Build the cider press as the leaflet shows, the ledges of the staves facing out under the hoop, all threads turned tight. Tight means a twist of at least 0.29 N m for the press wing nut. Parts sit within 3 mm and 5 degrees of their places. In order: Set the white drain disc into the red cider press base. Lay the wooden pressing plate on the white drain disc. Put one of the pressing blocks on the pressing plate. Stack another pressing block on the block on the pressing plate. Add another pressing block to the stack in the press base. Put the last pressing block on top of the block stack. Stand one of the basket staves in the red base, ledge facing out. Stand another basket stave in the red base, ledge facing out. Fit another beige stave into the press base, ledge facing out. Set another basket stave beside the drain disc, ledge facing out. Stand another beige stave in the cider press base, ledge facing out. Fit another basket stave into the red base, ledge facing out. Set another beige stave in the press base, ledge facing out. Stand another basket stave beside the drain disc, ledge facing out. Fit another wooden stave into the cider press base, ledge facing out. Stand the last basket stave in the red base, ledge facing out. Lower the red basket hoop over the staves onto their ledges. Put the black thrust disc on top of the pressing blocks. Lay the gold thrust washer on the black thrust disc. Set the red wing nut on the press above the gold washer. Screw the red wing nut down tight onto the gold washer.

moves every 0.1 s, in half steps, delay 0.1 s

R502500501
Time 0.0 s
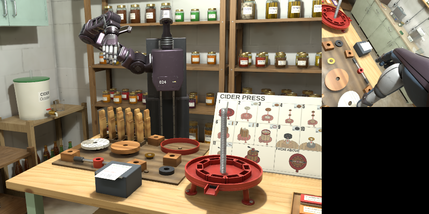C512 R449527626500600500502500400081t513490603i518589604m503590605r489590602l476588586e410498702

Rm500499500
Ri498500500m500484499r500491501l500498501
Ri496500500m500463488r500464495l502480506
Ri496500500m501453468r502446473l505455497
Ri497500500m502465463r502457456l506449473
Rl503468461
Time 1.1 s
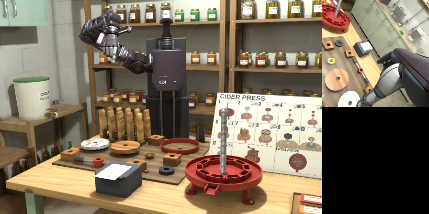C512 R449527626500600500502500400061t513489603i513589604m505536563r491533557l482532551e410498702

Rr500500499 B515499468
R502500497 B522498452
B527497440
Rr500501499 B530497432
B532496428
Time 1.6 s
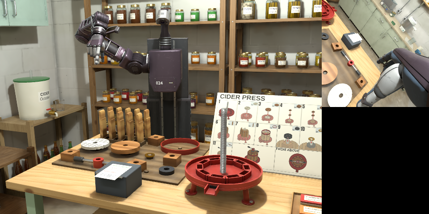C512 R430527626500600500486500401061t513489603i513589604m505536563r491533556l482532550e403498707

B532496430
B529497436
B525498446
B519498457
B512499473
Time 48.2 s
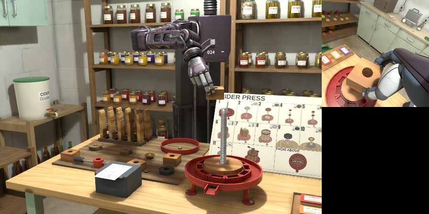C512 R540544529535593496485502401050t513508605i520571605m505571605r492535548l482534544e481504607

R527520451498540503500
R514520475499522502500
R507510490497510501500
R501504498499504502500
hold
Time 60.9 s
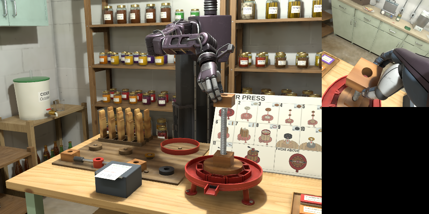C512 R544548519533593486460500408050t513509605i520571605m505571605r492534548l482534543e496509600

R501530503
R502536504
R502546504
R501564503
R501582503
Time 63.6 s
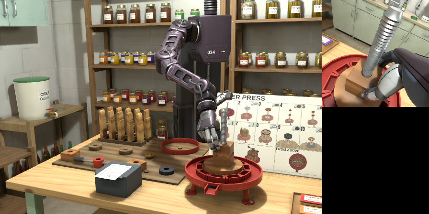C512 R544587519533593486460501408054t513506605i519572605m505572605r492535547l482535542e505527602

Rt500490499m500510500r500499503l501499504
Rt500495500i501503500m500504500r500499506l500499503
Rt500501500i501497500m500498500l500499505
R490490508
R473474516t500503500r500500502l501499503
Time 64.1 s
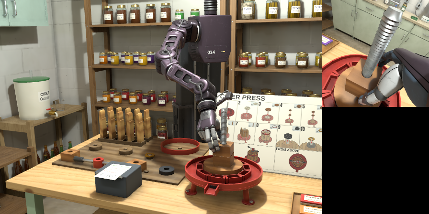C512 R544587519533593486460501408071t513497604i519580606m505580605r492534552l482534546e505527602

R453460524l501499502
R441452528r500500502l500500501
R430464538502508501500t500499500i500501500m500501500l500500501
R415486550502520501500
R401510560502532501500e422490547
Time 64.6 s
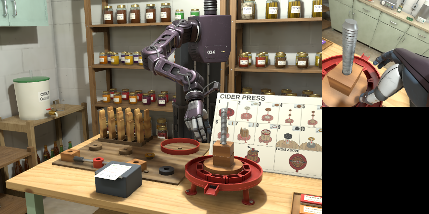C512 R532579524533593486459501409066t513500604i520578606m505579605r492534555l482533550e490523606

R394520564500538500500e426492552
R390524567500540500500e432492553
R389526568500540500500e436490554
R389526568502540501500e443484551
R389526568502540501500
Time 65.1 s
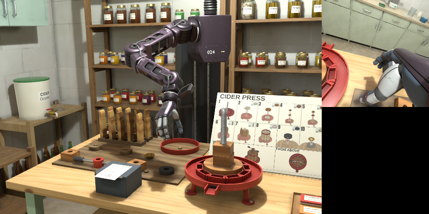C512 R505583539527593476433501426068t513499604i520579606m505580605r492534555l482533550e471520619

R388524565502542501500
R390526567500542500500
R390526567500540500500
R391524565502540501500
R391524565502540501500
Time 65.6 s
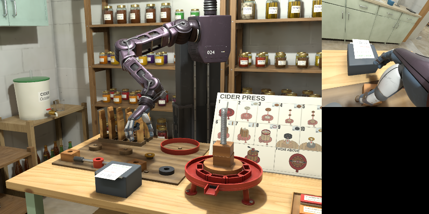C512 R477590555517593469411501454068t513499604i520579606m505580605r492534555l482533550e460516631

R391524565501540503500
R391526565501540503500
R391526565502540501500
R391524565500540500500
R391524565502540501500
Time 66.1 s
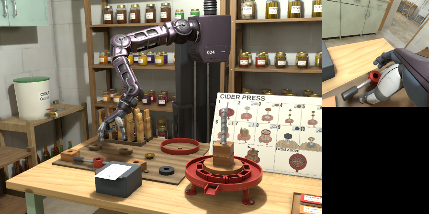C512 R448597571505594466401500487068t513499604i520579606m505580605r492534555l482533550e455512638

R392524563502540501500
R392524563502542501500
R389526564502542501500
R392528563502540501500
R410530554499532502500
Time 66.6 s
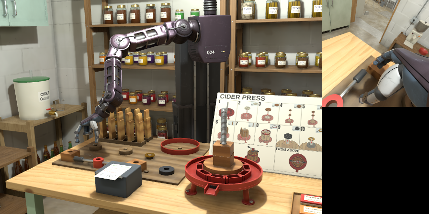C512 R420603587493594467403500523068t513499604i520579606m505580605r492534555l482533550e454513641

R433534540499524502500
R464528522502514501500
R486516510
hold
R504498501
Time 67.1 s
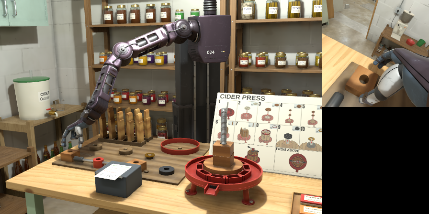C512 R404610595487594469408500540068t513499604i520579606m505580605r492534555l482533550e457521640

hold
R504500501
R504514501
R503528502e519532486
R503534502
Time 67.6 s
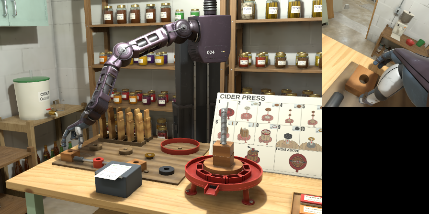C512 R404612595486594469408500540068t513499604i520579606m505580605r492534555l482533550e457522639

R503530499
R504520501
hold
hold
Rt500506501i500496500m500495500
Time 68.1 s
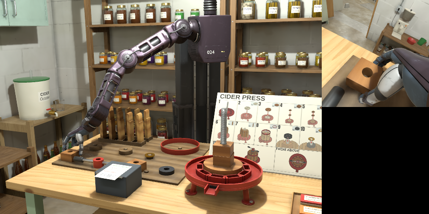C512 R404618595486594469408500540068t513499604i520579606m505580605r492534555l482533550e462529637

hold
R502498501t500505500
Rt500503500i500496500m501495500
Rt500502500m501495500
Rt500504500i500496500m500495500
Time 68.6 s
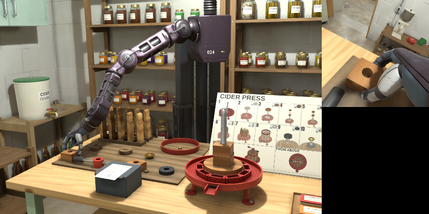C512 R404618595486594469408500540056t513505605i520574606m505573606r492534555l482533550e462529637

Ri500496500m500499500
Rt500498500i500496500
Rt500506500i500498500m500496499
Rt501522498i499491500m500488498r500500498l500500498
Rt502537492i499484498m499483496l501500498
Rt503539490i499482497m499481495r500500498
Rt503539489i499480496m499479494r500500498l501500498
Rt503539489r500500498
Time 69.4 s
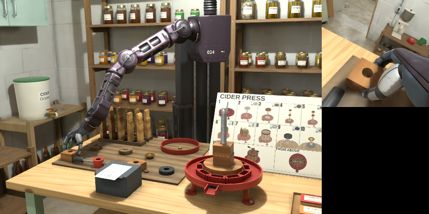C512 R404618595486594469408500540050t513508605i520570606m505570605r492534553l483533548e462529637

R503494502r500500498l500500498
R503480502r500500498l500500498
R502466501
R502460501r500500498l500500498
R503464502
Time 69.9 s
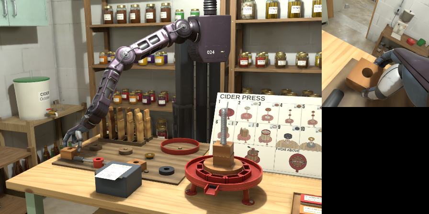C512 R404614595486594469408500540050t513508605i520570605m505570605r492534550l482533545e460525638

R503476502
Rr499501498l500501499
hold
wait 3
R503498499
hold
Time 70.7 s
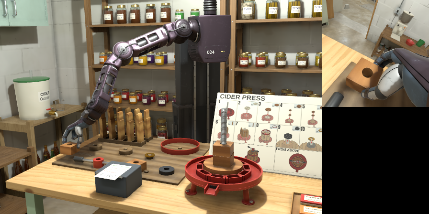C512 R404610596486594469408500540050t513508605i520570605m505570605r491535547l482534543e457520639

hold
R504498501
hold
hold
R514470490500496500500
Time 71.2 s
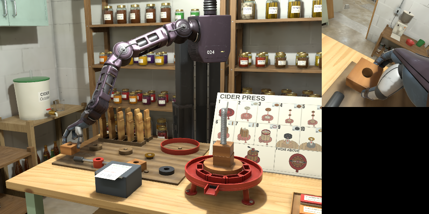C512 R405610595486594469408500540050t513508605i520570605m505570605r491535547l482534543e457520639

R529444474500490500500
R553428448500480500500
R574434427500472500500
R586438413500466500500
R588444409503464499500
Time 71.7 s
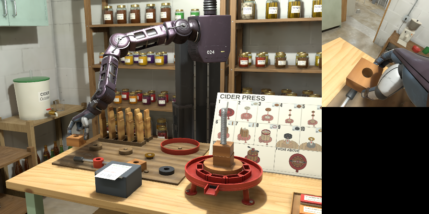C512 R416597584491594468403500526050t513508605i520570605m505570605r491535547l482534543e454511640

R591444409503464499500
R593444413501464498500
R596444419500464500500
R601442422500464500500
R604442425500464500500
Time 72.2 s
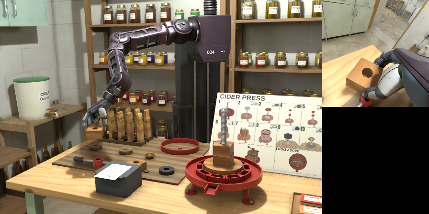C512 R439583562501595468400500495050t513508605i520570605m505570605r491535547l482534543e455509637

R603442426500464500500
R605444430500464500500e522502462
R608444434498464499500
R611442436498464499500
R611442443501464498500
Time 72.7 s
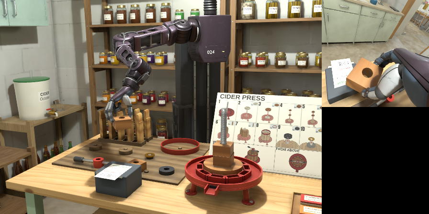C512 R465569544511595470406500465050t513508605i520570605m505570605r491535547l482534543e460510629

R613442447500464500500
R615442448498464499500
R617442450498464499500
R616442454498464499500
R621442457498462499500
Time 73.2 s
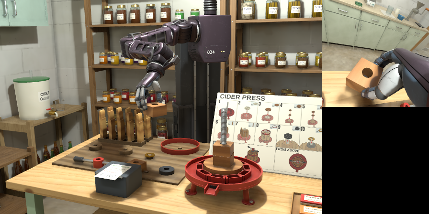C512 R494555531520595475422500438050t513508605i520570605m505570605r491535547l482534543e469512618

R622446463498464499500e556490451
R626454468498464499500e559488453
R628466472498464499500e566494454
R632480474498462499500e572500456
R628494476499464497500e572502463
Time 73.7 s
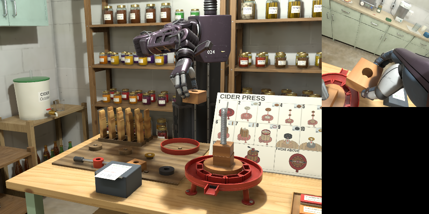C512 R525544522527595483445500416050t513508605i520570605m505570605r491535547l482534543e484510606

R601510485499472497500e558506473
R569518490498482499500
R535516497498490499500
R516508501
hold
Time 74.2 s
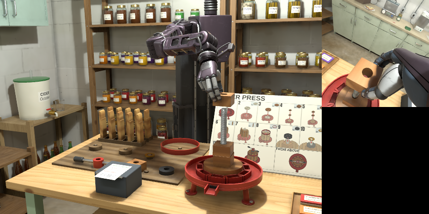C512 R544547518531594488462501408050t513508605i520570605m505570605r491535547l482534543e497511600

hold
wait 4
R499498504
hold
hold
hold
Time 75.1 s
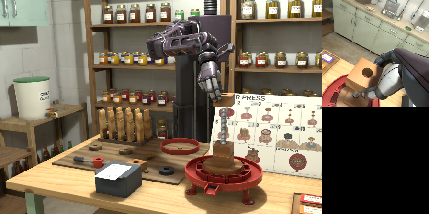C512 R544547518531594488462501408050t513508605i520570605m505570605r491535547l482534543e497512600

R503510502
R502522501
R501530503
R501532503
R501538503
R502548504
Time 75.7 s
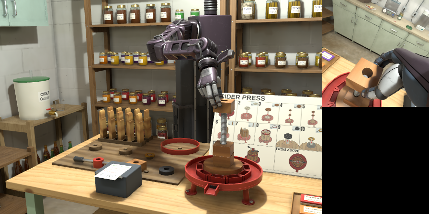C512 R544553518531594488462501408050t513508605i520570605m505570605r491535547l482534543e498514600

R502566504
R501584503
R501586503
R501572503e516530505
R502552504e512518503
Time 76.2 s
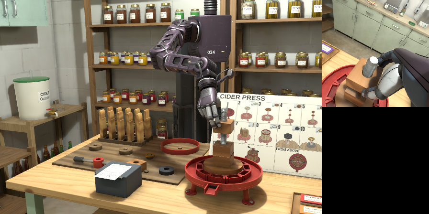C512 R544571518531594488462501408050t513508605i520570605m505570605r491535547l482534543e501523602

R502534504e509510501
R501516503
hold
Rt502539489i498480497m500480495r500501499l500501499
R502498504
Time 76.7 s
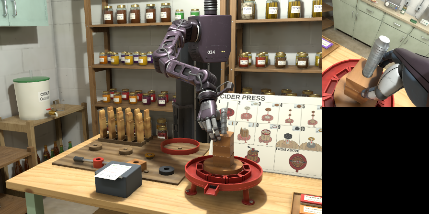C512 R544579518531594488462501408050t513508605i520570605m505570605r491535547l482534543e503525602

hold
Rt501521497i499490499m500489498
Rt501500500i501500500m500499500r500499500l500499501
Rt501498500i500502500m500502500
Rt500497500i500504500m500504500
Rt500490499i500510500m500510500r500500501l501500501
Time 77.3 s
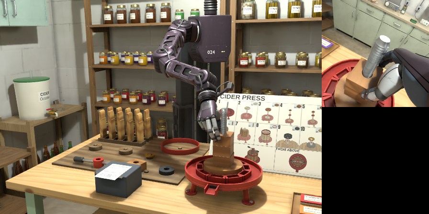C512 R544579518531594488462501408054t513505605i520571605m505571605r492535547l481534543e503525602

Rt500491499m500510500r500499505
Rt500496500i500503500m500504500r500499504l501499504
Rt500501500l500499503
R491490506t500503500m500498500r500501503
R474474514r500500504l500500501
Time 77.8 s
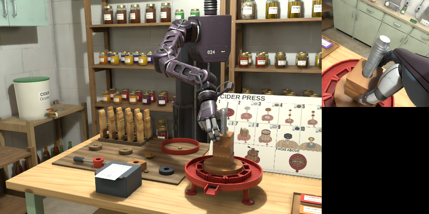C512 R544579518531594488462501408069t513498604i520579605m505580605r492534551l482533546e503525602

R454460523t500501500l500500501
R443456529l500500501
R430472538500502500500t500499500i500501500m500501500r500500501l500500501
R419506547501506498500l501500501
R409536555501508498500l501500501
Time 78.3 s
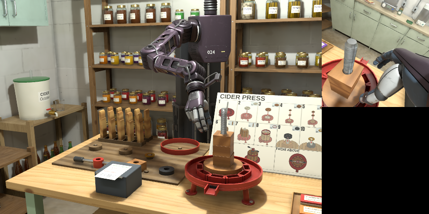C512 R535572523531594487461500408067t513500604i520579605m505579605r492534555l482533548e489522607

R402552558500510500500l500500501
R401556560500510500500l500500501
R402560563500510500500l500500501
R402560563500512500500
R402560563500512500500e452490552
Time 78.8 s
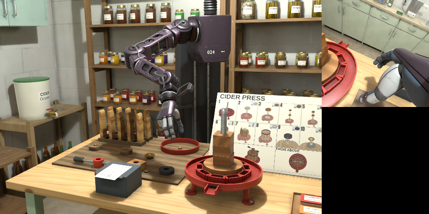C512 R509584537531594484454500411068t513499604i520579605m505580605r492534555l482533549e471523620

R402560563500512500500e458486546
R403560561500510500500
R403560561499510502500
R403562561499510502500
R418560552500510500500
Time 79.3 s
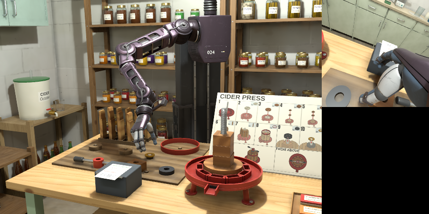C512 R483599552529594481445500416068t513499604i520579605m505580605r492534555l482533550e461521632

R443554537
R471540519500504500500
R490520508
hold
R502500501
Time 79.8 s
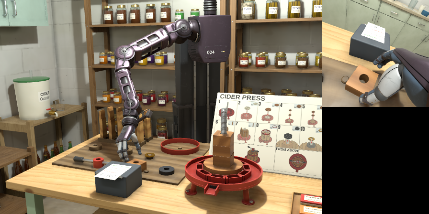C512 R470611560528594480441500419068t513499604i520579605m505580605r492534555l482533550e460524636

hold
R502502501
R502512501
R502526501
R502534501
R502532501
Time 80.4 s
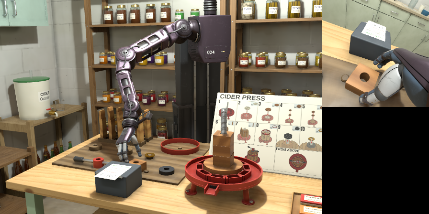C512 R470612560528594480441500419068t513499604i520579605m505580605r492534555l482533550e461527636

R502520501
hold
R502500501
Rt500506500i500496500m500495500
hold
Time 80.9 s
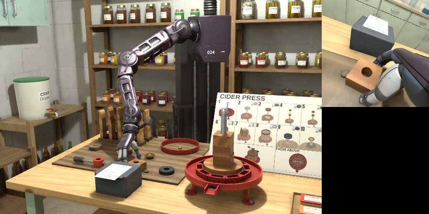C512 R470618560528594479441500419068t513499604i520579605m505580605r492534555l482533550e463531636

Rt500506500i500496500m500495500
Rt500506500i500496500m500495500
Rt500506500i500496500m500495500
Rt500505500i500496500m500495500
Rt500500501i500496500m500500499
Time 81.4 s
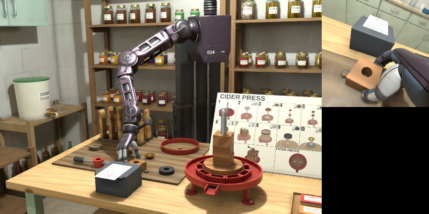C512 R470618560528594479441500419053t513507604i520573605m505572605r492534555l482533550e463531636

Rt500514499i500494500m500494499r500500499
Rt502530494i499488499m500487497r500500497l500500498
Rt503541488i499482498m499481496l501500498
Ri499481498
Rt503539488i499479497m499478495r500500498l501501498
R502496501r500500498
R502482501r500500498l500500498
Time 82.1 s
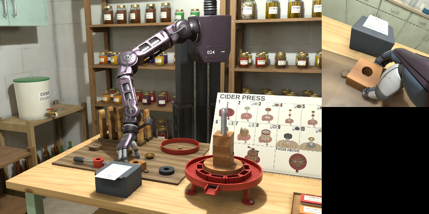C512 R470618560528594479441500419050t513510605i520572605m505572605r492534552l483533547e463531636

R502466501
R502460501i498479497r500500498l500500498
R502464501
R502478501
R502490501m500479495r500501498l500501499
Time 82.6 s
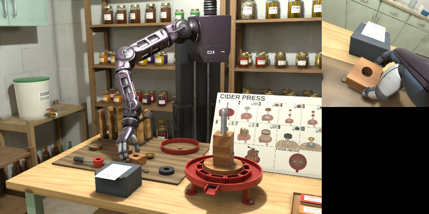C512 R470611560528594479441500419050t513509605i519572605m505572605r492534549l482533544e460525637

hold
hold
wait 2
R501498498r499501499l500501499
hold
hold
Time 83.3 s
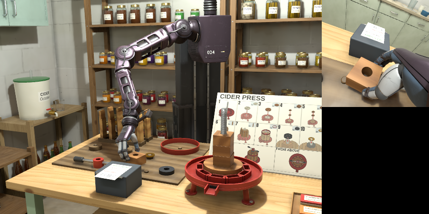C512 R470610560528594479441500419050t513509605i519572605m505572605r492535547l482535543e460524637

hold
R522474493500498500500
R542448480
R565422466500494500500
R579412459500492500500
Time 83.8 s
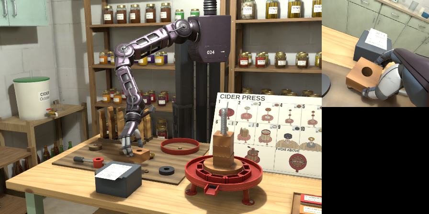C512 R475604557528594480442500419050t513509605i519572605m505572605r491535547l482535543e459522636

R591406452500492500500e510474471
R594406451500492500500
R594406451500492500500
R593406453500492500500
R590406454500492500500
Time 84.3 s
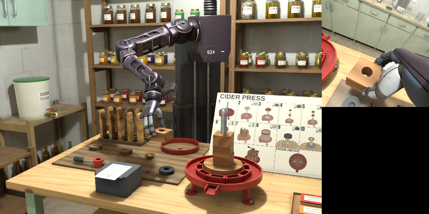C512 R497581545529594482448500415050t513509605i519572605m505572605r491535547l482535543e462517629

R591406452500492500500
R593404453498490499500
R593406453498492499500
R593406453498492499500e562484438
R594410451500492500500e569478438
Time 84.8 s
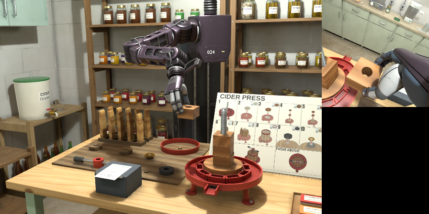C512 R520558533531594484454500411050t513509605i519572605m505572605r491535547l482535543e473516616

R598424445500490500500e581476438
R599446443498490499500
R581482453498494499500
R554510468498496499500
R525518483
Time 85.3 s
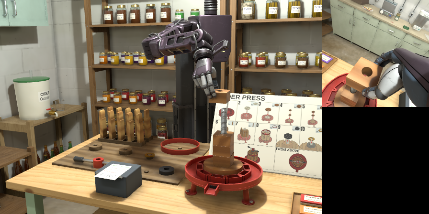C512 R542546520532594487460501408050t513509605i519572605m505572605r491535547l482535543e493512602

R509510494
hold
R502500504
hold
hold
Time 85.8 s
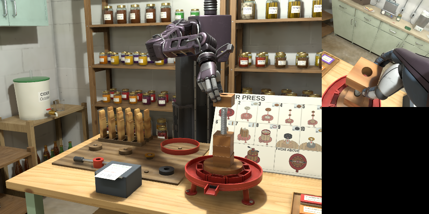C512 R544548518533593486461500408050t513509605i519572605m505572605r491535547l482535543e497513600

hold
hold
hold
R501498506
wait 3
R502510504
R502522504
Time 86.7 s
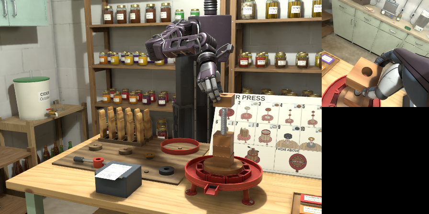C512 R544548519533593486461500408050t513509605i519572605m505572605r491535547l482535543e497513600

R502532504503500499500
R502534504
R502542504500500500500
R501552503
R501560503
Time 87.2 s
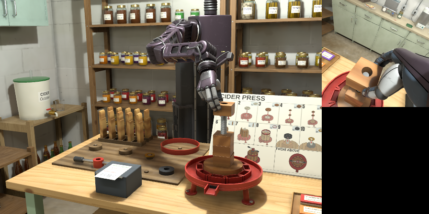C512 R544556519533594487461501408050t513509605i519572605m505572605r491535547l482535543e497517601

R501564503
R501554503
R502538504
R502518504
hold
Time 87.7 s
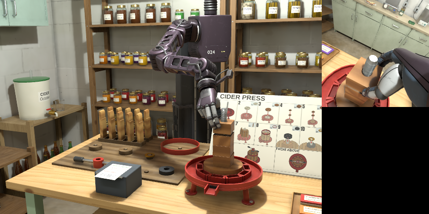C512 R544570519533594487461501408050t513509605i519572605m505572605r491535547l482535543e500523602

hold
hold
Rt502521496i500489499m499489498
Rt500501500i500500501m500499500
Rt500498500i500502500m500502500
Rt500497500i500504500m500504500
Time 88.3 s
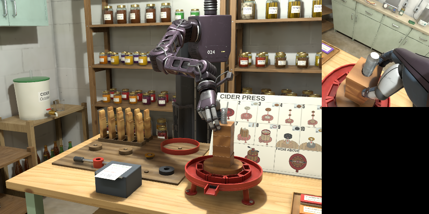C512 R544571519533594487461501408052t513508605i520572606m505572605r491535547l482535543e500524602

R501498503t500488499i500510499m500510500r500500501l500500501
Rm500510500r500499505l500498504
Rt500494500i500503500m500503500r500499504l500499503
Rt500501500i500497500m500497500l501498504
R501486503r500500502l500500502
